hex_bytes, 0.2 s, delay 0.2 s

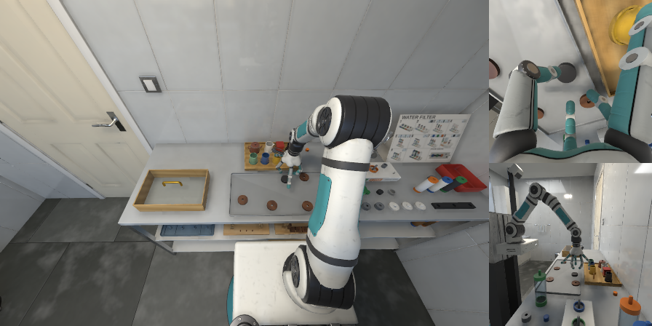R 244 735 556, 0 100 1, 99 0 17, 60, tips 0 -38 146, 113 -37 129, 22 31 147, -23 31 146, -110 -35 132. Base. Camera 820, 0 77 64, 100 0 0

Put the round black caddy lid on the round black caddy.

7FB8048368008008009EA8008008008008008008008008008008008007FB7F47FB800800800
